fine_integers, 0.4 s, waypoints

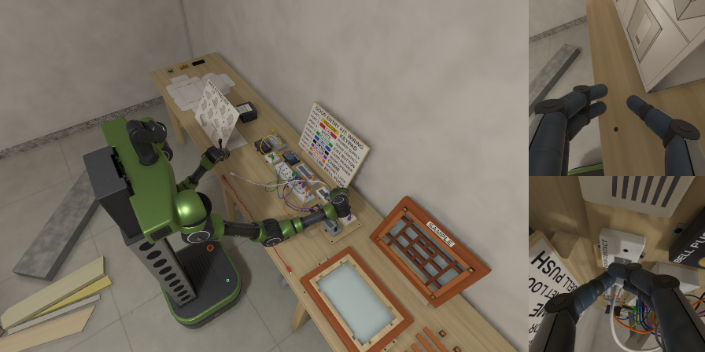R 788 -237 79, 13 63 -77, -95 -15 -28, 0, tips 0 -9 145, 12 -1 143, -12 12 146. L 403 365 71, 0 77 -64, 92 -24 -30, 22, tips 0 20 146, 12 -19 146, -12 -19 147. Base. Camera 20 -798 1360, 33 52 -79, 85 -53 0
78772,-23670,7858,-19637,15284,3910,0,0,-943,14506,1151,-101,14263,-1151,1233,14642,40267,36509,7145,-19430,-12953,-6056,2175,0,1999,14581,1152,-1867,14648,-1151,-1906,14674,0,0,0

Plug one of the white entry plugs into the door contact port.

78772,-23670,7258,-19637,15279,3906,0,0,-237,14206,1152,-80,14270,-1151,-468,13873,40245,36507,7199,-19535,-12918,-5980,2086,0,1993,14585,1152,-1860,14665,-1152,-1948,14678,9,32,1
